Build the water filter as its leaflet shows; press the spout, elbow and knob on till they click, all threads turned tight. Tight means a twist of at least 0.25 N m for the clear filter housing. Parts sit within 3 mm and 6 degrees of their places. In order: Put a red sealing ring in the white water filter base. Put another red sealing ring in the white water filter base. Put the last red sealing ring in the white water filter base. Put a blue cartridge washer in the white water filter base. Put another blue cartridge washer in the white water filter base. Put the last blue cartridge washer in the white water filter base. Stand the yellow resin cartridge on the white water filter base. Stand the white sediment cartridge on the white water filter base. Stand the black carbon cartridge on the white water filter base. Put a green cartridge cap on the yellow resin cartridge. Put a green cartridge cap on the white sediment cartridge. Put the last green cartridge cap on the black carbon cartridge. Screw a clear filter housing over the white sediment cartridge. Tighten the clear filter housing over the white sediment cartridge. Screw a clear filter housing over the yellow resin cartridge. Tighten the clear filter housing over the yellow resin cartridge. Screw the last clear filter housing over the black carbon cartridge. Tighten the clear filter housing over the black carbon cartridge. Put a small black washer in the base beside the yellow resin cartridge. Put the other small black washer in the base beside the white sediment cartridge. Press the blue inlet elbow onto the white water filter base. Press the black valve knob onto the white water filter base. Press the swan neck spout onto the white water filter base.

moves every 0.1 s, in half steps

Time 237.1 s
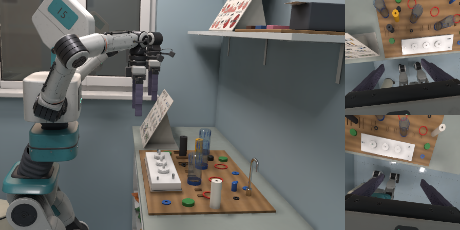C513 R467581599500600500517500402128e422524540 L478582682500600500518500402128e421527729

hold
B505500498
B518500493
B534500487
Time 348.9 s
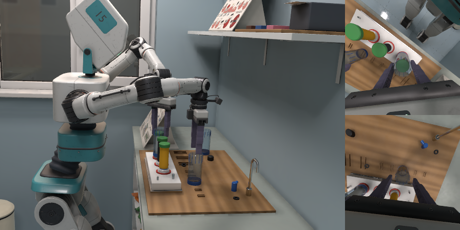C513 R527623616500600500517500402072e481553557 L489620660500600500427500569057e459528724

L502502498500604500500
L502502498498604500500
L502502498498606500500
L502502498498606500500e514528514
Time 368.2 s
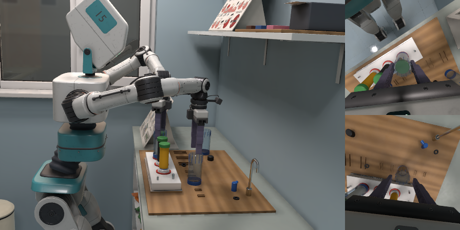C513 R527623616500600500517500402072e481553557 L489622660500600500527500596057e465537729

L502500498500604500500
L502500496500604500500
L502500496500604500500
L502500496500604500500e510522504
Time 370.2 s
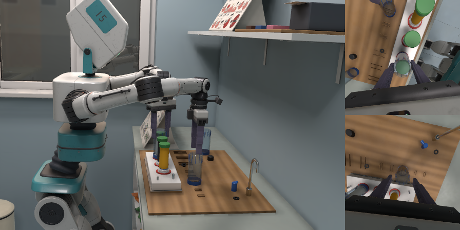C513 R527623616500600500517500402072e481553557 L489623660500600500416500446057e473561733

L498500500500528500500
L500500500500528500500
L500500498500530500500
L500500498500532500500
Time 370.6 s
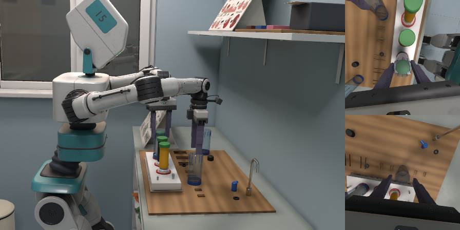C513 R527623616500600500517500402072e481553557 L489623660500600500408500461057e474562733

L496502498500534500500e508540498
L498502502500528500500e516596490
L498502504498518502500e512584488
L498502502500510502504
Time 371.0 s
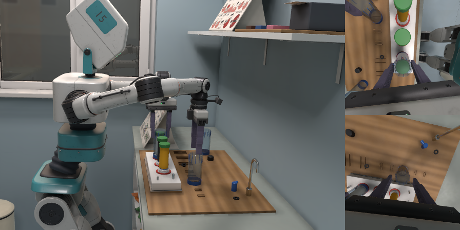C513 R527623616500600500517500402072e481553557 L489623660500600500404500472058e476575732

hold
hold
hold
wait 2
R500510500 L500502502500506502512
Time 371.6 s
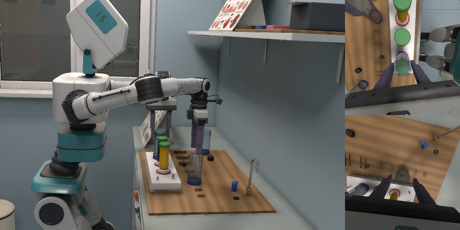C513 R527623616500600500517500402072e481553557 L489623660500600500404500472057e476576732

R500524502
R500538500 L500500500
R500546500
R502540500
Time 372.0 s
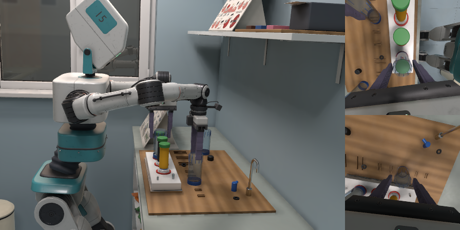C513 R527629616500600500517500402072e482557557 L489623661499600500403499475070e476576732

R500528500
R500514500
hold
hold
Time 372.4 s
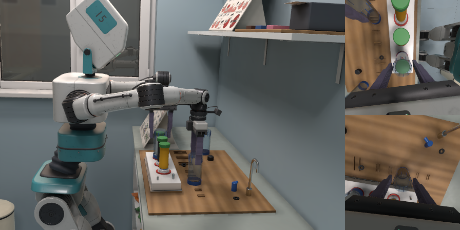C513 R527634616500600500517500402072e482558557 L489623660499600500403499475070e476576732

R500500500500500500479
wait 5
R500500500500500500492
hold
hold
hold
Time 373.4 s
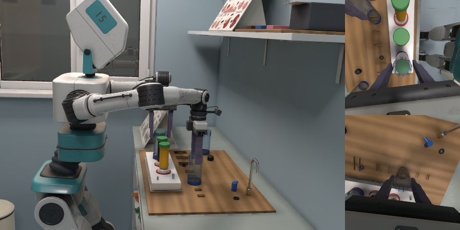C513 R528634616500600500517500402057e482558557 L489623660499600500403499475070e476576732

R500478500e500498500 L500478496500502498500e506524484
R498454500500498500500e494476500 L502452496e512536468
R494428500e488460502 L506430506500496500500e504480484
R490408500500496500500e486458502 L514416518500488500500e494416510
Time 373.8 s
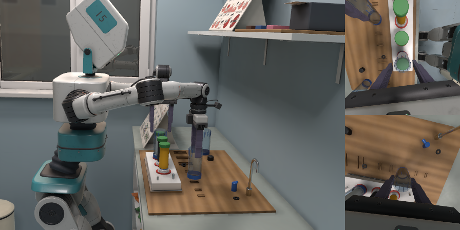C513 R527625616500600500518500402057e481554557 L490614660500600500403500475070e477577728

R484398502500492500500e484458502 L538428540502466500500e480402534
R474396502500490500500 L560454562500446500500e470418548
R464400502500486500500 L572476574500436500500e464432550
R454406500500480500500 L574490578500432500500e470450538
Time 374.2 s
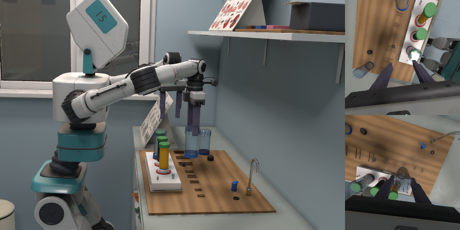C513 R521602617500600500526500403057e477545556 L502602673500600500419500442070e471558737

R438418498498474502500 L576500578500430498500
R426430500498468502500 L576506578500432498500
R414454502500464500500 L576512580500432498500
R412480503500462502500 L574516578502432498500
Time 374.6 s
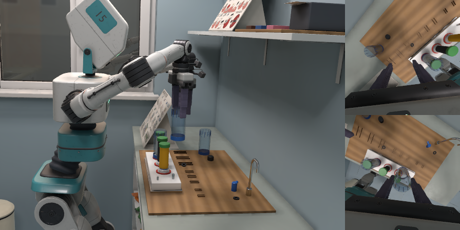C513 R505587617501600500548499412057e471539552 L519603690500600499460499408070e468557742

R432508500500472502500e486500478 L572518574502434498500
R460524500500484502500e492504482 L570520570500438498500
R482520500500492502500e498506492 L556516556500452498500
L538512538502466498500
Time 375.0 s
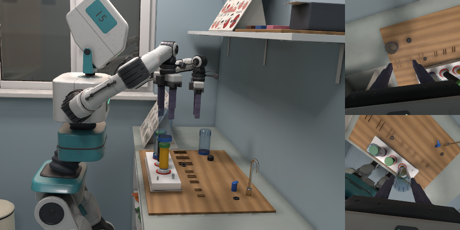C513 R495590617500600500561500421057e469539549 L533607705500600499505499400070e469558741

L520506518502482498500
hold
hold
hold
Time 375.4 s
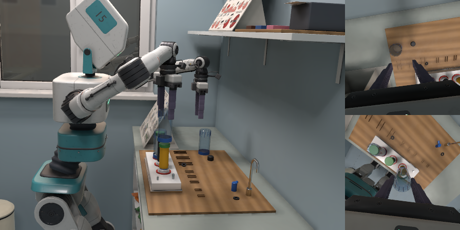C513 R495590617500600500561500421057e469539549 L536608708501600500513500401070e470559740

R500506502 L500500500
R500512502502498500500
R500520500502486500500
R500528498500472500500
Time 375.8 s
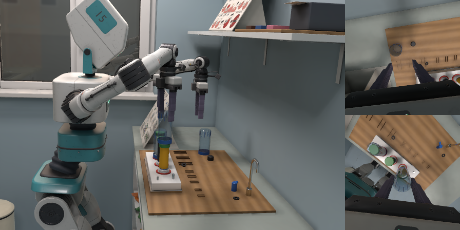C513 R495592617500600500563500422057e469541548 L536608708501600500513500401070e470559740

R500542500500468500500
R500558502500468500500
R500570500500466500500e510530492
R500576500500466500500e510530492
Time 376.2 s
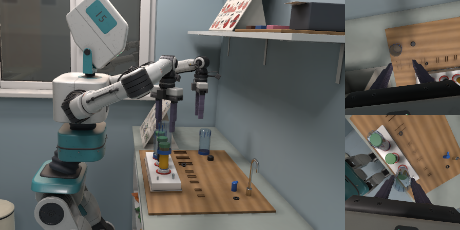C513 R495605617500600500582500443057e472547546 L536608708501600500513500401070e470559740

R500572500500466500500e510532490 L500500500
R500564500500470500500
R500546500500482500500
R500530500
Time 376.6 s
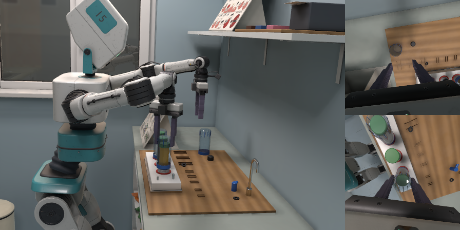C513 R495618617500600500592500461057e474554545 L536608708501600500513500401070e470559740

R500514500
hold
hold
R500504500500544500500 L508510504500490500500
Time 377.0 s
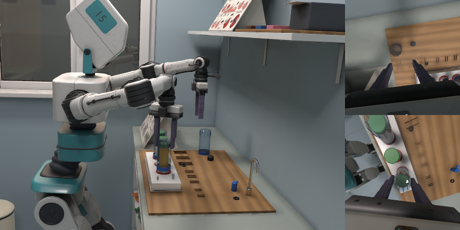C513 R495621617500600500592500462057e474555545 L536608708501600500513500401070e470559740

R500504502500590500500e496486502 L516520510500478500503
R500504502500604500500 L524532516500466502500
R500504502500606500500 L530540520500458500500
R500504502500606500500e494482504 L534544520500452500500
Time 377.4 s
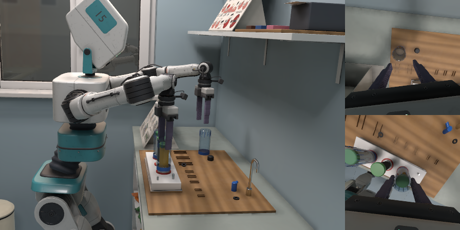C513 R495621617500600500534500406057e473552545 L542615711500600500541500409073e472562737

R500504502500606502500 L534544520500452500500
R500504502500606502500 L528534516500464498500
R500504502500606502500e494480504 L518524512500476498500
R500504502500606502500 L510512508500488498500
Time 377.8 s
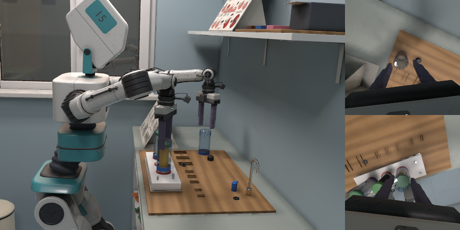C513 R495621617500600500456500410057e472548546 L547622715501600500563500422073e474565733

R500504502500606502500 L504504502500496500500
R500504502500606502500e494482506
R500504502500606502500
R500504504500606502500e494480508
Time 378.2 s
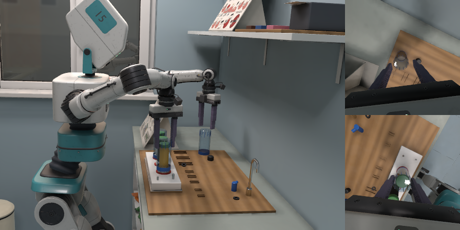C513 R495621617500600500405500469057e470544547 L547622715501600500563500423073e474566733

R500504504502606502500
R500504504502606502500e492480508
R500504504502606502500
R500504504502606502500e490476510
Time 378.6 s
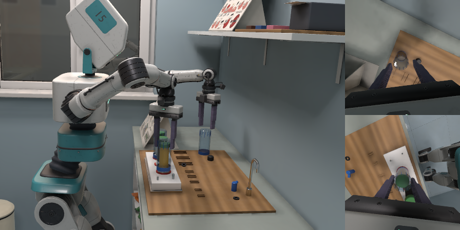C513 R495621617500600500412500547057e468539548 L547622715501600500563500422073e474566733

R500504504502606500500
R502504504502606500500
R502504504502606500500e488476514
R502504504502606500500
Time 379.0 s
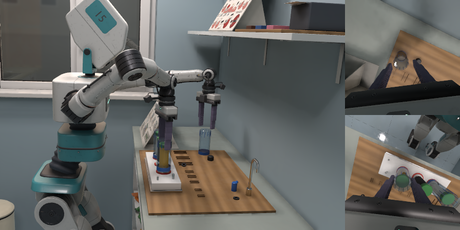C513 R495621617500600500463500593057e466533551 L547622715501600500563500422073e474566733

R502504502502608500500e494490506
R502504502502608500500
R502504502502606500500e500500500
R502504502500606500500e504506498
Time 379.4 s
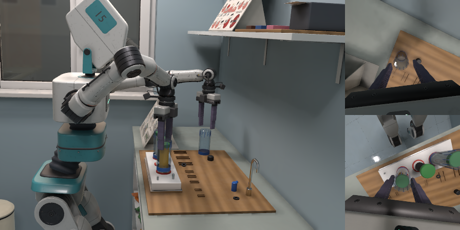C513 R495621617500600500550500587057e465531552 L547622715501600500563500422073e474566733

R502504502500606500500e504506498
R502504502500606500500
R502504502500606500500
R502504502500606500500
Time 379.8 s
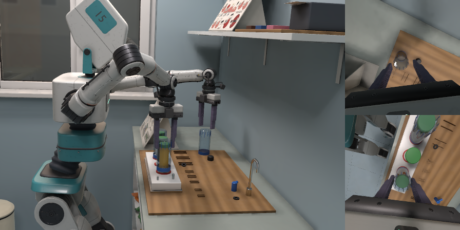C513 R495621617500600500597500524057e464529553 L547622715501600500563500422073e474566733

R500504502500604500500
R500506502500598500500e480464530
R498506502500588502500e458432570
R500504502500562502511e454432578
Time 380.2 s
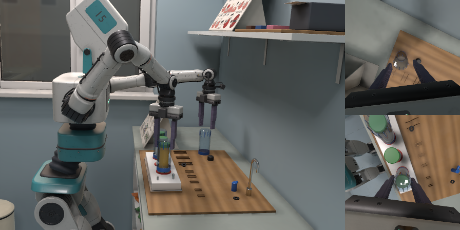C513 R495621617500600500593500463057e458519562 L547622714501600500563500422073e474566733

R502504502500530502500
hold
hold
hold
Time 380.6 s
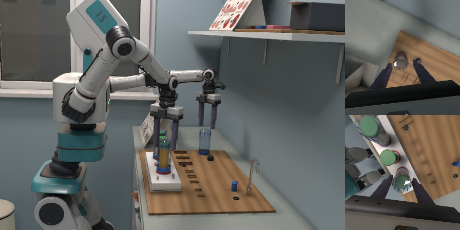C513 R495622617499600500587501451068e455516567 L547622715500600500563500422073e474566733

hold
R500498500500476500500
R500500500500434500500
R498500500500404500500e534546446
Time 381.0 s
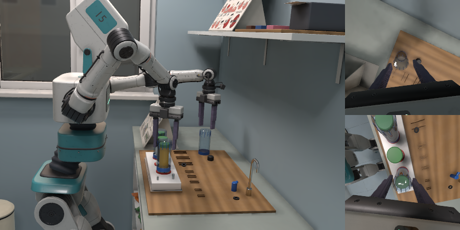C513 R495622617499600500599501483068e457518565 L547622715501600500563500422073e474566733

R498500500502396500500e546570430
R502500498502398498500e540570442
R502502500500398498500
R500500502500396500500
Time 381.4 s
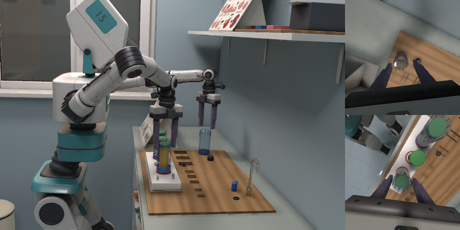C513 R495622617499600500581500559068e465531553 L547622715501600500563500422073e474566733

R500500500500396500500
R500500498502398500500
R500500500502398500500
R500500502500396500500e510520492
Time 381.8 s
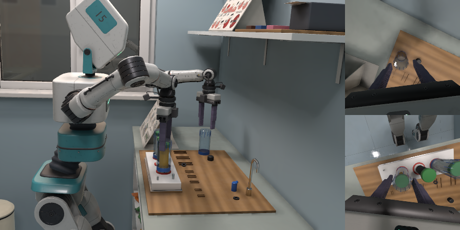C513 R495622617499600500514500599068e468538549 L547622715501600500563500422073e474566733

R500500500500396500500
R500502500502396500500
R500502500502396500500e508520492
R500500500500396498500
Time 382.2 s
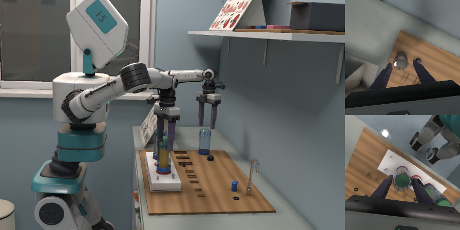C513 R495622617499600500439499579068e470543547 L547622715501600500563500422073e474566733

R500500500500396498500
R500500500500396500500e506518494
R500500500500396500500
R500500500500396500500
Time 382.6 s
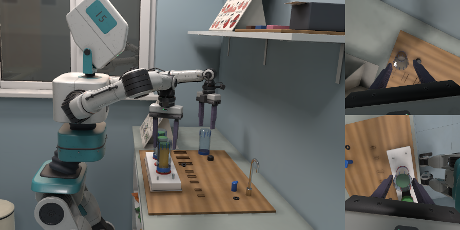C513 R495622617500600500401500510068e472547546 L547622715501600500563500422073e474566733

R500500500500396500500e506516496
R500500500502396500500
R500500500500396500500
R500502500500396500500e506514500
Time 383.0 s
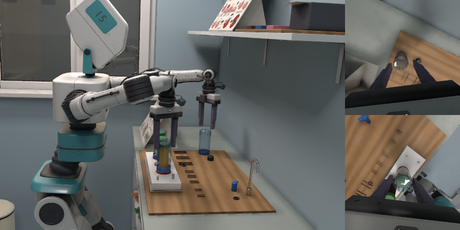C513 R495622617500600500417500444068e473551545 L547622715501600500563500422073e474566733

R500500500500396500500
R500500500500396500500
R500500500500396500500e506514500
R500500500500396500500
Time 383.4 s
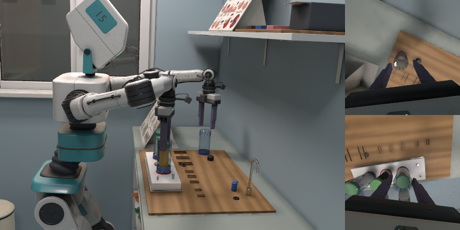C513 R495622617499600500493500400068e474554545 L547622715501600500563500422073e474566733

R500500500500396500500
R500500500500398500500e504512500
R500500500500398500500
R500500500500396500500
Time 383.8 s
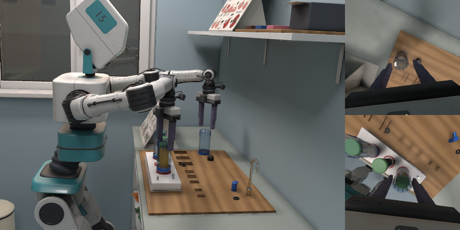C513 R495622617499600500567501425068e475558545 L547622715501600500563500422073e474566733

R500500500502396500500e502510498
R500500500502420500484
R500500500500462498500
hold
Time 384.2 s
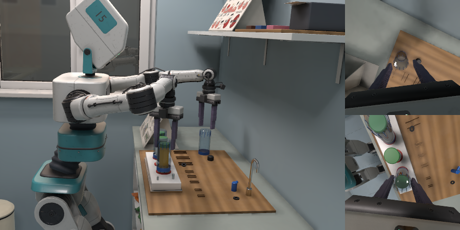C513 R495622617499600500593501464057e476560545 L547622715501600500563500422073e474566733

R500500500500500500500
hold
hold
R500500500500500500494
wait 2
R500500500500544500500
R500500500500590500500
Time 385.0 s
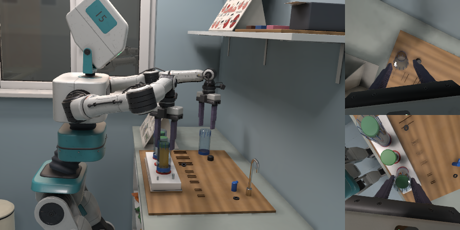C513 R495622617500600501582501443057e476559545 L547622715501600500563500422073e474566733

R500502500498604500500e496482502
R500502500498604502500
R500502500500604502500
R500502502500604502500
